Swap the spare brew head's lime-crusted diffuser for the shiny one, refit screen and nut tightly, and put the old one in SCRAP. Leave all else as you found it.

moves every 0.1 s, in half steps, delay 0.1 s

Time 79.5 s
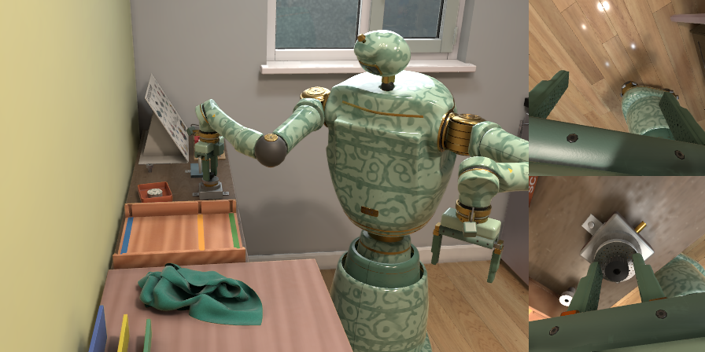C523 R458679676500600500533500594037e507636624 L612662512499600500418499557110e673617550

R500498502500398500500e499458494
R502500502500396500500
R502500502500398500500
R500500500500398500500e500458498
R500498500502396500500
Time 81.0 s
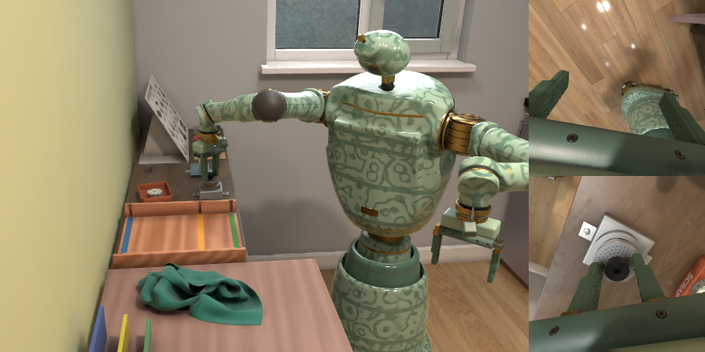C523 R458679676500600500443500418037e506603626 L612662512499600500418499557110e673617550

R500500500500398500500
R500498500500396500500e497454519
R502498502500398500500
R502498502500400500500
R500500500500412498500
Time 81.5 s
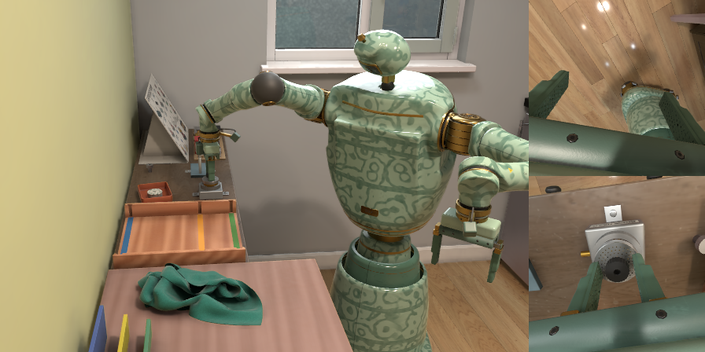C523 R459679676500600500534500406037e504592631 L612662512499600500418499557110e673617550

R500498500500444498500
hold
hold
hold
R500500500500510500462
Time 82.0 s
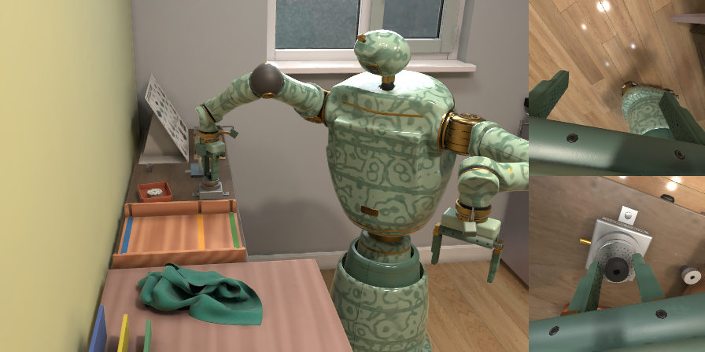C523 R458679676500600500563500422037e504588633 L612662512499600500418499557110e673617550

R500500500500524500500
R500500500500554502500
R500500500500584502500
R500500500500600502500e505536481
R500500502500606502500
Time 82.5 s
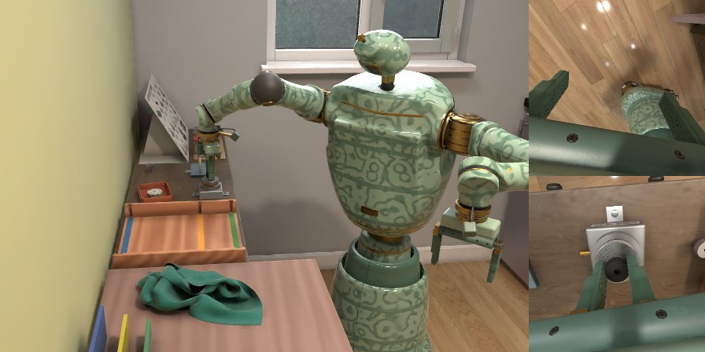C523 R458679676500600500521500402025e504592631 L612662512499600500418499557110e673617550

R500500502500608502500
R500500502500608502500
R498500502502606502500
R498500502502606502500
R498500502502606502500e506542487
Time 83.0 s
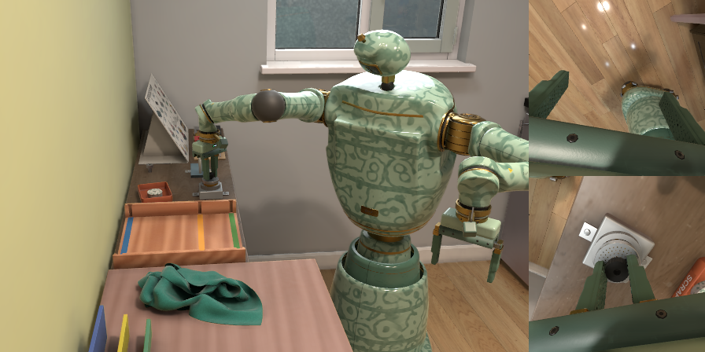C523 R458679676501600499429500429025e505603626 L612662512499600500418499557110e673617550

R500498502502608502500
R500498502502606502500
R500498502502608502500
R500498502502606502500e507542493
R500498502504606501500
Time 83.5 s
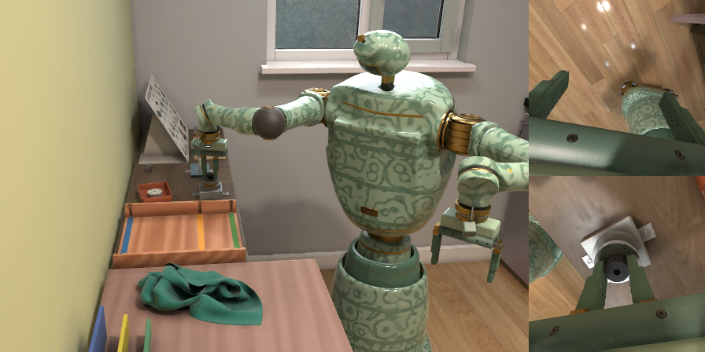C523 R458679676500600499402501522025e506615624 L612662512499600500418500557110e673617550

R500498502504606501500
R500498502502606502500e506542497
R500498502502608502500
R500498502502610502500
R500498502502612502500
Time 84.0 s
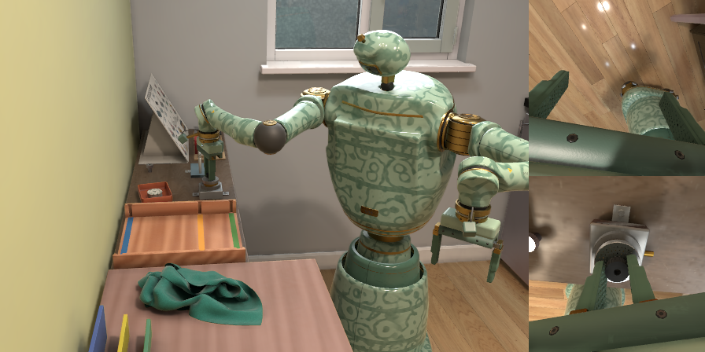C523 R458679676501600500462500593026e507625623 L612662512499600500418500557110e673617550

R502498502500610502500e503540504
R502500502501604504500
R502500502500598502500
R502500500500588500500
R500500500500578500500
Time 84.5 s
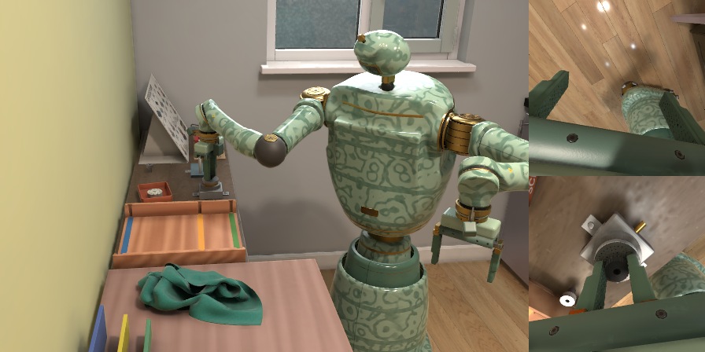C523 R458679676500600500550500587026e507636625 L612662512499600500418499557110e673617550

R500500502500568502500e501522506
R500500500500560502500
R502500500500538500500
hold
hold
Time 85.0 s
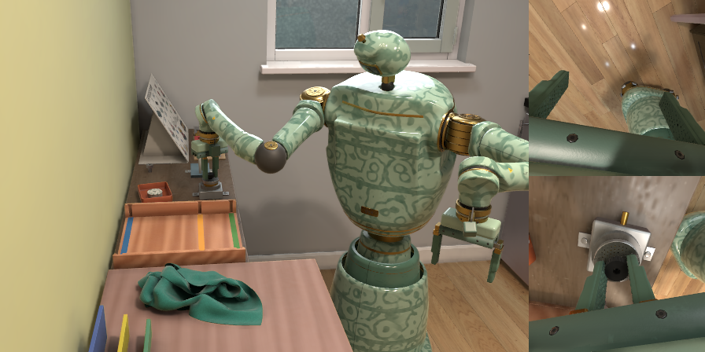C523 R458679676500600500583500555025e507641626 L612662512499600500418499557110e673617550

R500500502500526500500
R500500502500544500500
R500500502500534500500
hold
hold
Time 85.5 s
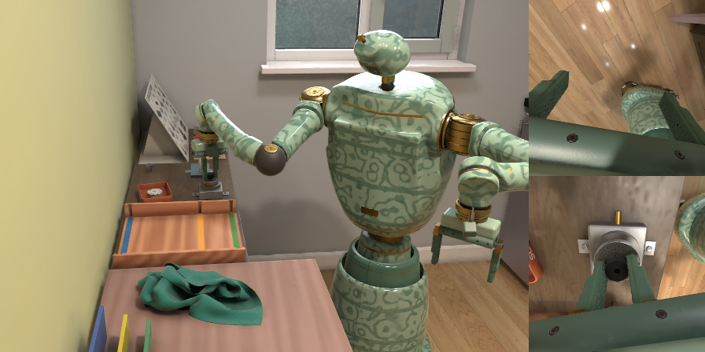C523 R458679676500600500592500539025e507644627 L612662512499600500418499557110e673617550

R500500500500506500518
hold
hold
hold
R500496502
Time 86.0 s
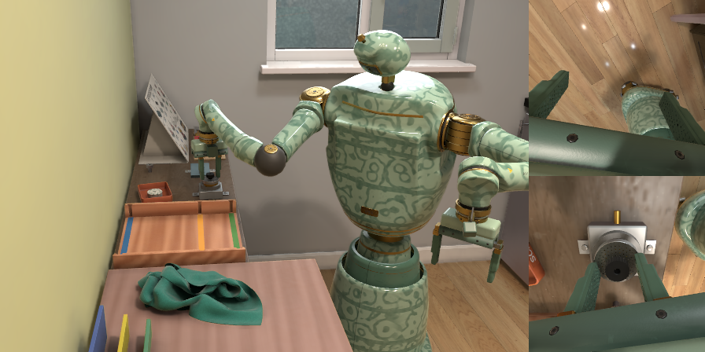C523 R458679676500600500593500536043e507644627 L612662512499600500418499557110e673617550

R500482502
R500464500500500500540
R502436500500500500540
R502420500500500500540
R500428502500500500529
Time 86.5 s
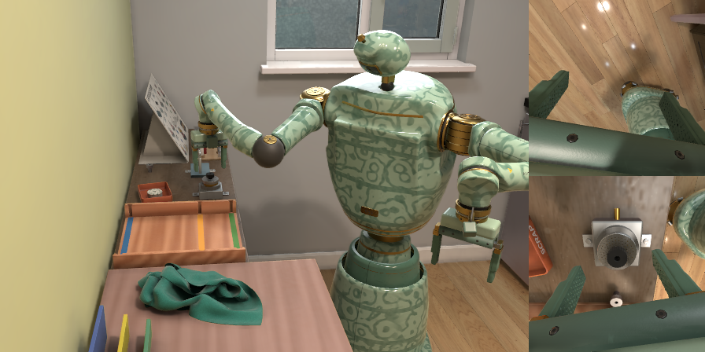C523 R458669676500600500593500536091e506637626 L612662512499600500418499557110e673617550

R500452502
R500476500
hold
hold
hold
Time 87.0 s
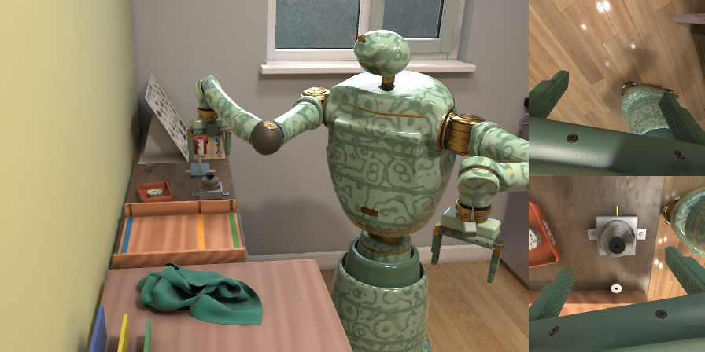C523 R458660676500600500593500536110e504627625 L612662512499600500418499557110e673617550

hold
hold
hold
hold
hold
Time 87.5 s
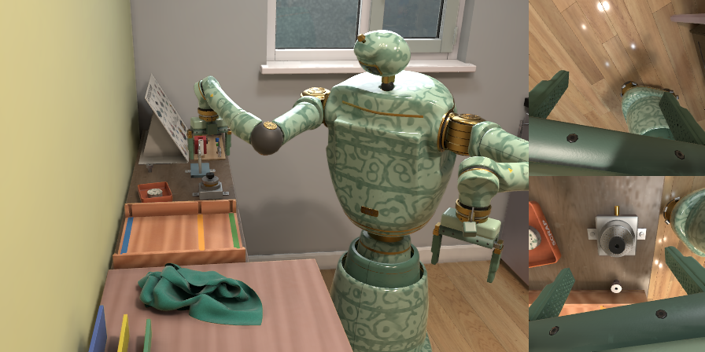C523 R458660676500600500593500536110e505627625 L612662512499600500418499557110e673617550

hold
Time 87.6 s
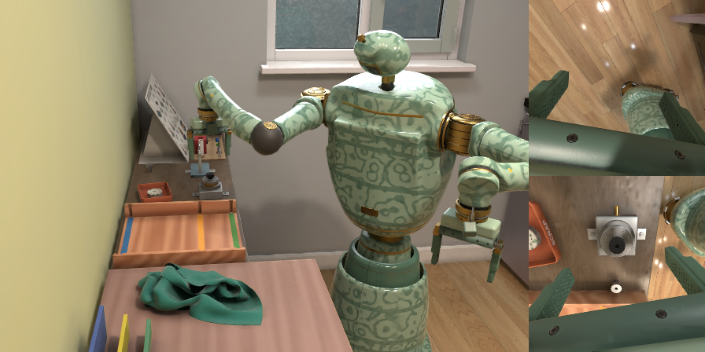C523 R458660676500600500593500536110e505627625 L612662512499600500418499557110e673617550

hold
hold
hold
hold
hold
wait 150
done
